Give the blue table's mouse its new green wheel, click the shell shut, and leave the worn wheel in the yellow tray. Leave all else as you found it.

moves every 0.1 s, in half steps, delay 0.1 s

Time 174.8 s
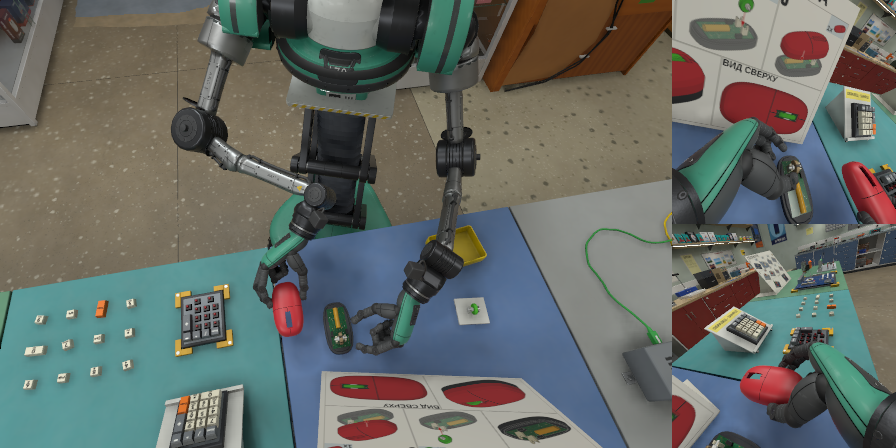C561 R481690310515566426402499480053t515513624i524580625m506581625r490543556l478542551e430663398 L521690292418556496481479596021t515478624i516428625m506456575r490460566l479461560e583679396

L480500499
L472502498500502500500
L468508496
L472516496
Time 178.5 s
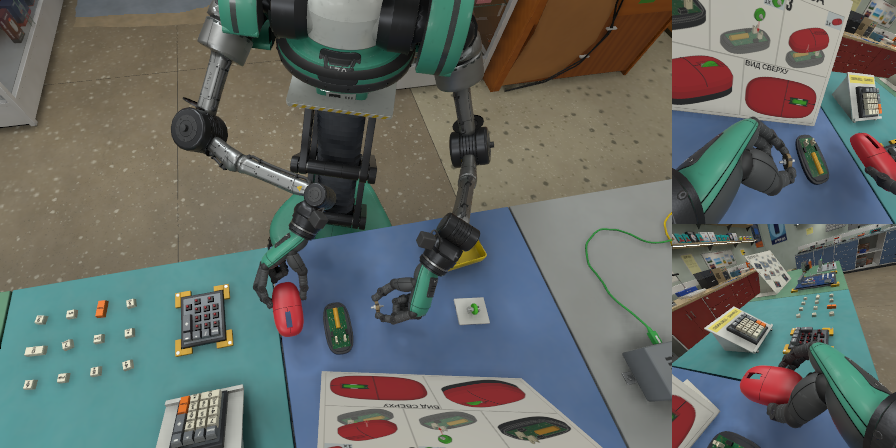C561 R481690310515566426402499480053t515513624i524580625m506581625r490543556l478542551e430663398 L537689310427568500483482597010t515470624i516436625m507455563r490458557l478458552e597679409

L601500581501508480500r499499499l500500499
L601500581501508480500
L601498581501508480500
L601498581501508480500
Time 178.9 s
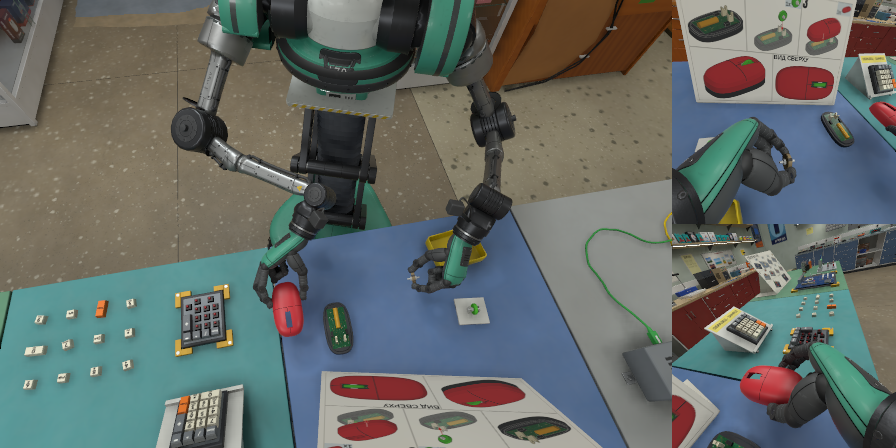C561 R481690310515566426402499480053t515513624i524580625m506581625r490543556l478542551e430663398 L557689326437578503485484598010t515470624i516436625m507455563r490458556l478458551e612674425

L599500583503508480500
L592506577503508482500
L582514566501506484500
L563516551501504488500
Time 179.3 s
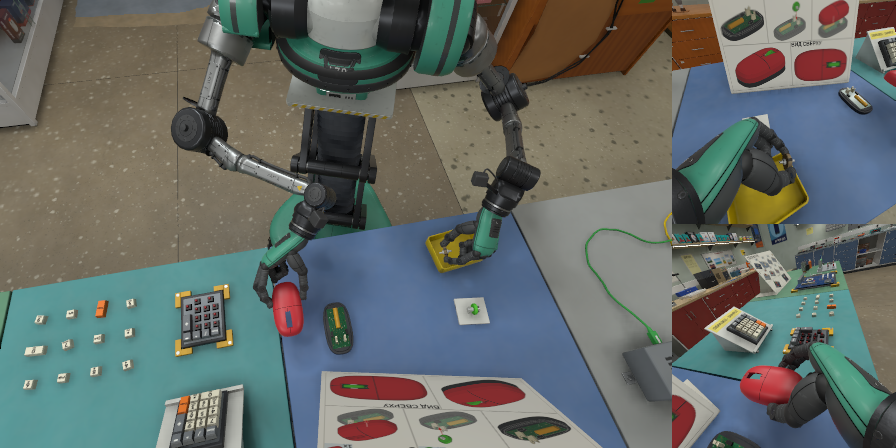C561 R481690310515566426402499480053t515513624i524580625m506581625r490543556l478542551e430663398 L576690341448585506488486598010t515470624i516436625m507455563r490458556l478458551e618668443

L542512534502504492500
L523504519
L510502507
hold
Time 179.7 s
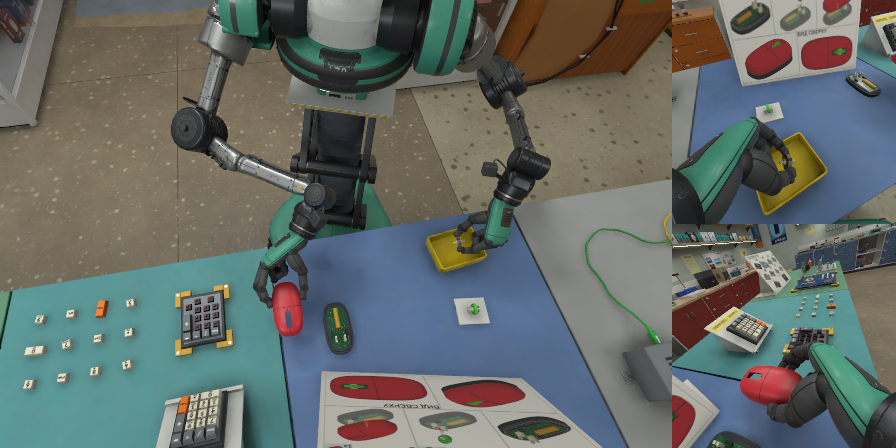C561 R481690310515566426402499480053t515513624i524580625m506581625r490543556l478542551e430663398 L582692346451587507489486598010t515470624i516436625m507455563r490458556l478458551e618667448

L500500500500500498500
hold
hold
L496500498
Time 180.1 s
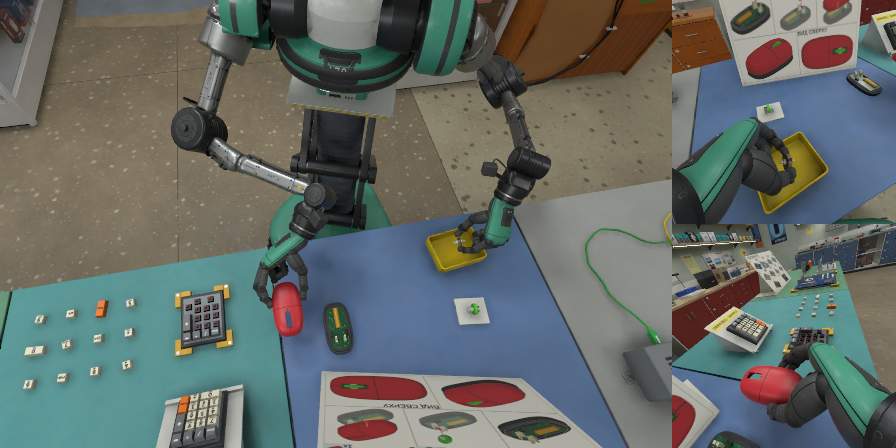C561 R481690310515566426402499480053t515513624i524580625m506581625r490543556l478542551e430663398 L582692346452587507489486598010t515470624i516436625m507455563r490458556l478458551e618667448

L494502496
L492508496
L494516498
L496526498
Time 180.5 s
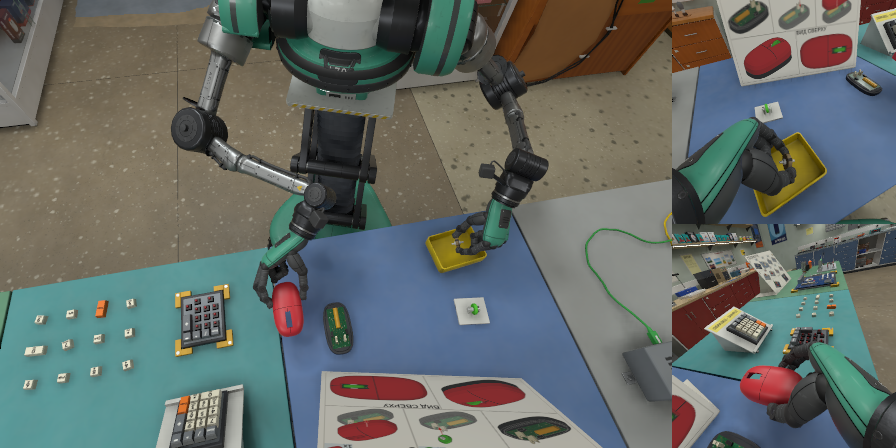C561 R481690310515566426402499480053t515513624i524580625m506581625r490543556l478542551e430663398 L580693345452587507489486598010t515470624i516436625m507455563r490458556l478458551e618667448

L498534500
L500536500
L500532502
L500522500
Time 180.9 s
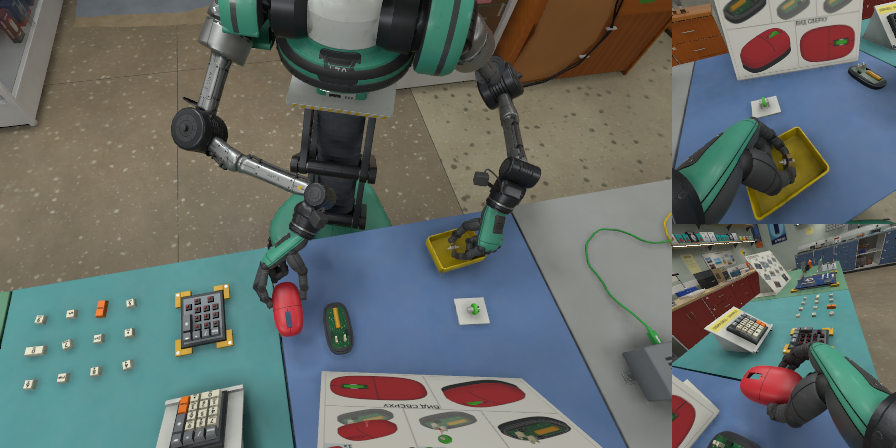C561 R481690310515566426402499480053t515513624i524580625m506581625r490543556l478542551e430663398 L580700345452587507489486598010t515470624i516436625m507455563r490458556l478458551e616668449

L500514500
hold
hold
hold
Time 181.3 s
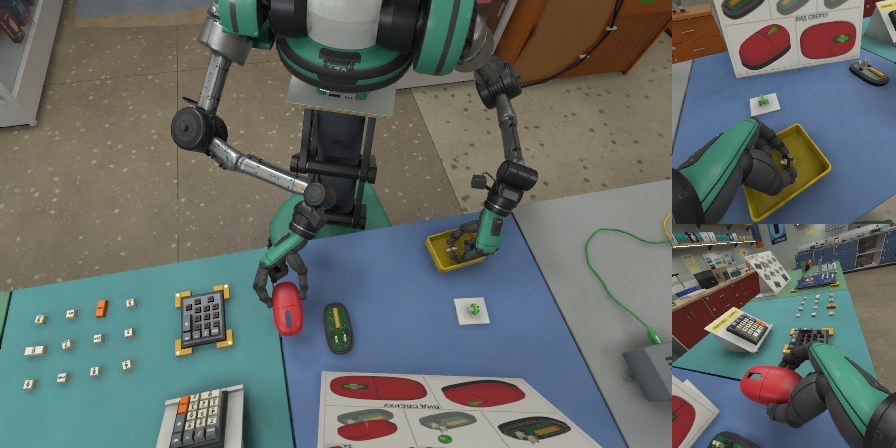C561 R481690310515566426402499480053t515513624i524580625m506581625r490543556l478542551e430662398 L580701345452587507489487598010t516471624i516436625m507455563r490458556l478458551e616669449

Lt500494499i500504499
L500502502t500499500i500499500
L500500502t500501500
L500496500t500501500i500498500
L500484500t500502500i500498500
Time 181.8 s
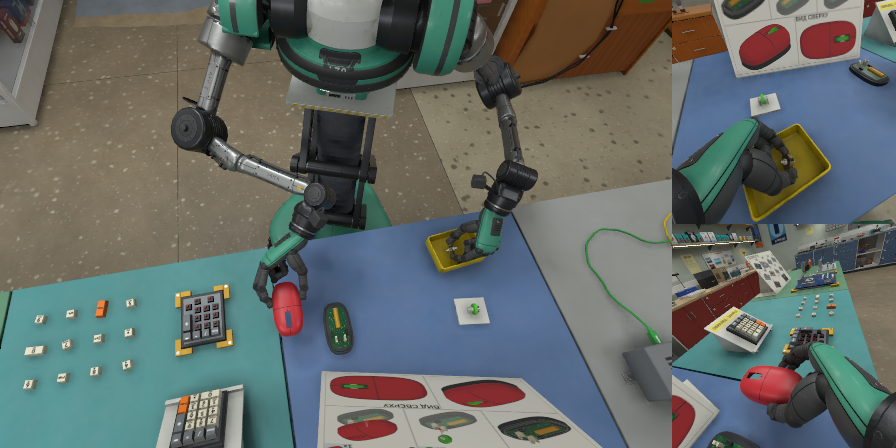C561 R481690310515566426402499480053t515513624i524580625m506581625r490543556l478542551e430663398 L580701345452587507489486598013t516473624i516435625m507455563r490458556l478458551e616669449

L500470500t500502500i500497500
L502454500t500505500i500495500m500501504r500500503l501501503
L502448496t499505500m500501506r500501504
L507456484500500506500i499497501m500500506r500502507l501502506
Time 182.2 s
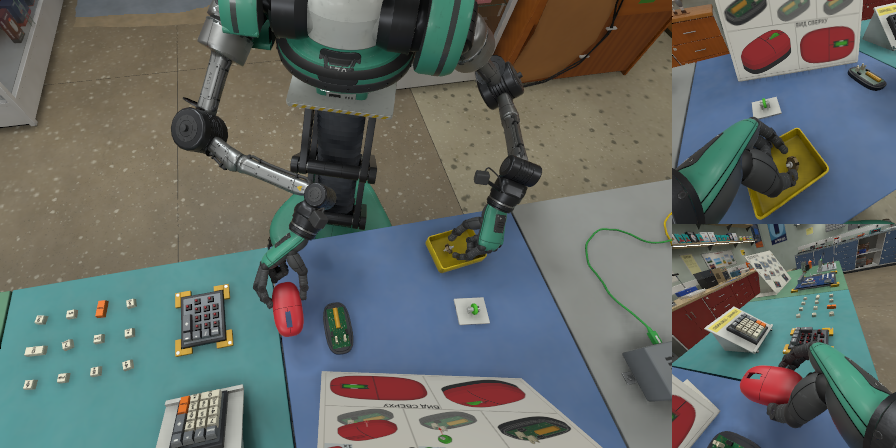C561 R481690310515566426402499480053t515513624i524580625m506581625r490543556l478542551e430663398 L580695345452587507489486598018t516476624i516430625m507456565r490458558l478459552e618667447

L516474465503500512500i499498501m500500506l500501504
L529492438503500522500m500500505r500500504l500500503
L537502416502498530500m500501504r500500502l500500502
L544510395502498538500m500500502r500500502
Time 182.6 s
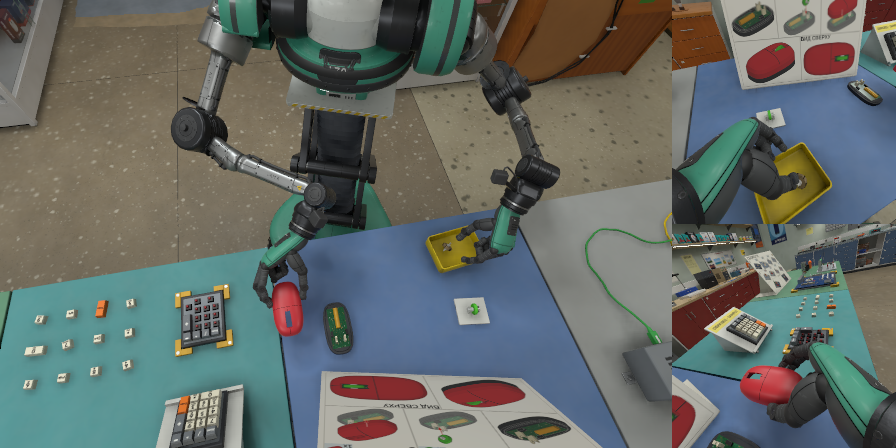C561 R481690310515566426402499480053t515513624i524580625m506581625r490543556l478542551e430663398 L584690336443582508491484598022t515479624i515428626m507456573r490459564l478460557e619667437

L548514387502498542500
L544516393502498538500r500500501l501500501
L537518412502496532500r500500501
L525512439501496522500
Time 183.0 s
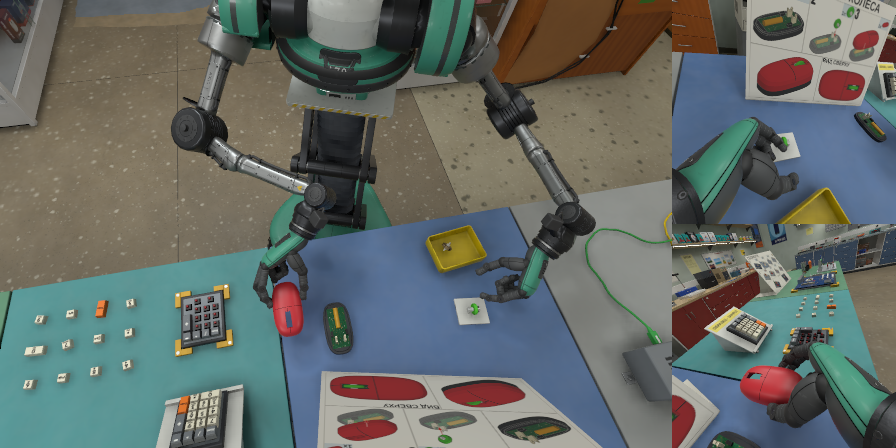C561 R481690310515566426402499480053t515513624i524580625m506581625r490543556l478542551e430663398 L593692315423563509495479598022t515479624i515428626m507456574r490460565l479460559e616668415

L514506461499498512500l500501501
L505502482
hold
L500500500500498500500
